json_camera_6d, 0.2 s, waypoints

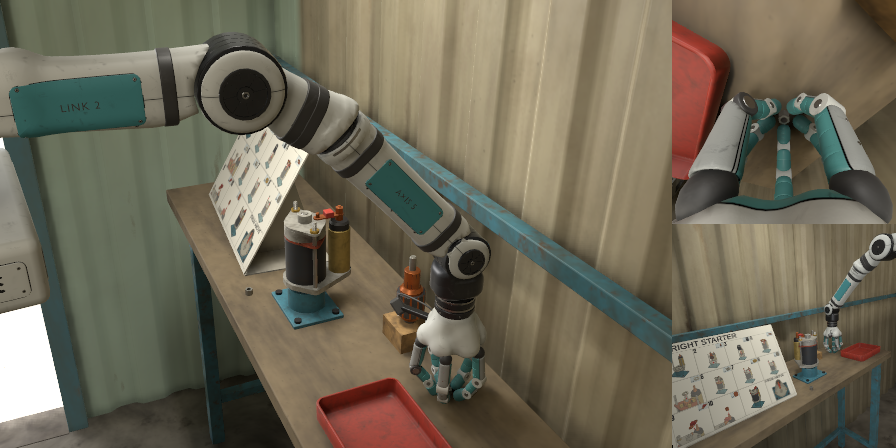R 177 261 1126, 0 89 45, 100 0 0, 24, tips 0 -19 146, 18 -6 146, 12 16 146, -12 17 146, -18 -6 146. Camera 757, 0 -89 -45
{"arm": {"position": [0.177, 0.261, 1.126], "rotation": [0.003, -0.454, 0.891, 1.000, 0.003, -0.002], "gripper": 0.024, "thumb": [0.000, -0.019, 0.146], "index": [0.018, -0.006, 0.146], "middle": [0.012, 0.016, 0.146], "ring": [-0.012, 0.017, 0.146], "little": [-0.018, -0.006, 0.146]}}

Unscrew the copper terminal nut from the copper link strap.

{"arm": {"position": [0.177, 0.248, 1.119], "rotation": [0.011, -0.453, 0.891, 1.000, 0.008, -0.009], "gripper": 0.026, "thumb": [0.000, -0.021, 0.146], "index": [0.020, -0.007, 0.146], "middle": [0.013, 0.018, 0.146], "ring": [-0.013, 0.018, 0.146], "little": [-0.020, -0.007, 0.146]}}
